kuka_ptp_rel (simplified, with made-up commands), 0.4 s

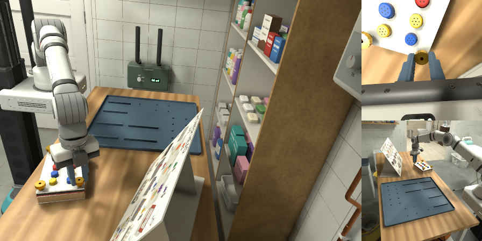R joints 62 60 49 0 71 171, 407 -639 76, 0 0 -100, 79 61 0, 23. Torso joints 485. Base. Camera 643 -1196 614, 4 86 -50, 99 1 10

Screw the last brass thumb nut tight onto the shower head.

PTP_REL {A1 -0.07, A2 -0.04, A3 -0.07, A4 0.00, A5 0.12, A6 0.14}
GRIP(38.0)
